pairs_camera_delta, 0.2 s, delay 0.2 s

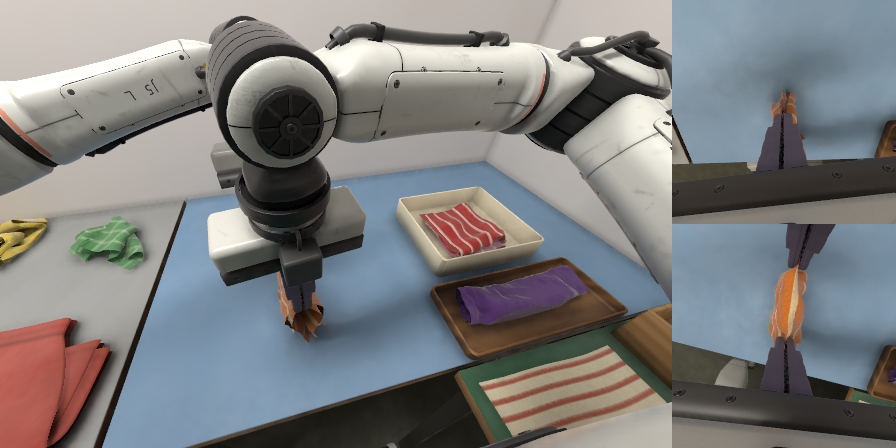R -48 102 329, -4 67 75, 93 -24 27, 2. L -90 26 414, 5 83 56, 94 -23 27, 2. Base. Head -15 42. Camera 437, 0 -74 -67

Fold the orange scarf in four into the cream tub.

R: position x=+5 y=-45 z=-2 rotation rx=+0.9 ry=-6.8 rz=-8.0 grip=+1 | L: position x=-13 y=-37 z=-12 rotation rx=+0.8 ry=-7.3 rz=-8.2 grip=-2 | base forward=+0 left=+0 turn_left=+0.0 | head pan=-0.1 tilt=+0.0
